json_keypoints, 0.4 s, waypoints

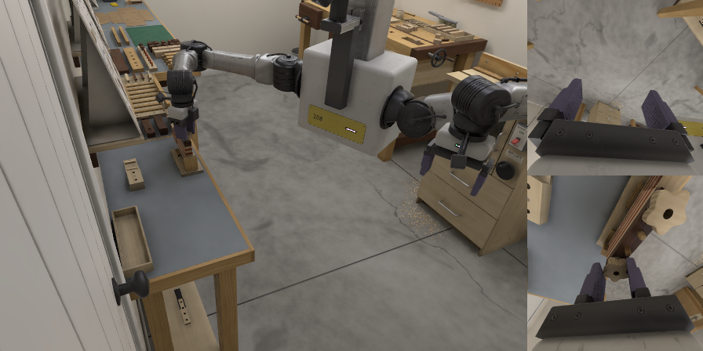R 392 -376 146, 1 0 -100, -96 -29 -1, 35. L 322 410 316, 0 0 -100, 0 -100 0, 94. Base. Camera 1080 531 784, -62 -52 -59, -65 76 2
{"right": {"points": [391.1, -375.7, 265.9, 418.4, -367.8, 146.1, 365.4, -383.7, 145.7]}, "left": {"points": [322.3, 410.0, 436.1, 322.3, 353.0, 316.1, 322.2, 467.0, 316.1]}, "base": [0.0, 0.0, 0.000]}

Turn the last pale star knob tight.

{"right": {"points": [390.8, -376.4, 265.8, 399.1, -383.4, 145.9, 383.6, -370.7, 145.8]}, "left": {"points": [322.2, 410.2, 436.2, 322.3, 353.2, 316.2, 322.2, 467.2, 316.2]}, "base": [0.1, 0.0, 0.000]}
